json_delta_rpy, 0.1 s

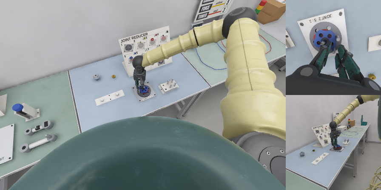R 661 -107 63, 0 0 -100, 29 96 0, 23. Base. Head -12 60. Camera 116 -14 852, 50 -10 -86, -21 -98 0

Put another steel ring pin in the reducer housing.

{"arm": {"position": {"x": 0.2, "y": -0.3, "z": 9.7}}}
